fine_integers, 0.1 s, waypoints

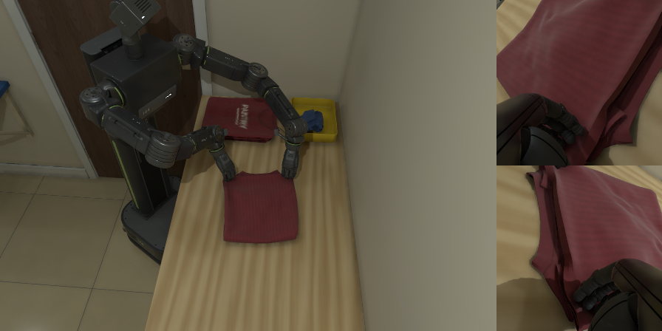R 403 56 35, -24 2 -97, 97 -8 -24, 52, tips 12 7 104, 18 71 106, 3 72 106, -10 71 102, -23 73 91. L 597 224 36, -10 23 -97, -38 89 25, 51, tips 12 -7 104, 17 -71 105, 3 -71 105, -10 -72 102, -23 -73 92. Base. Camera 1097 -700 1265, -39 52 -76, 79 61 1
40327,5559,3458,-21748,-19973,2394,5172,1218,723,10442,1786,7124,10565,297,7185,10567,-1046,7143,10197,-2333,7304,9149,59690,22396,3621,6077,-30086,-3862,5117,1240,-739,10410,1734,-7107,10491,344,-7126,10502,-1024,-7174,10197,-2285,-7306,9172,0,0,0

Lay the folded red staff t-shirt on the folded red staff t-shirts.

42228,5087,4309,-22300,-20847,1268,5172,1233,703,10460,1757,7181,10490,299,7168,10568,-1051,7147,10195,-2368,7220,9177,60315,20901,4326,6144,-30492,-1946,5191,1256,-609,10447,1750,-7173,10483,345,-7190,10479,-1047,-7173,10181,-2302,-7214,9242,-15,67,-1
